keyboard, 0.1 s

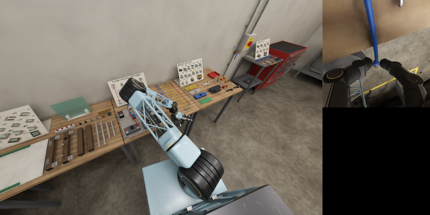R 197 991 640, 38 92 -10, 91 -35 23, 14, tips 0 -20 176, 30 125 157, 0 17 178, -30 125 157. Base. Head -17 49. Camera 1835, 0 75 66, 100 0 0

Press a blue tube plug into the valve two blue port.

> x14 thumb 0 1 0 middle 0 -1 0
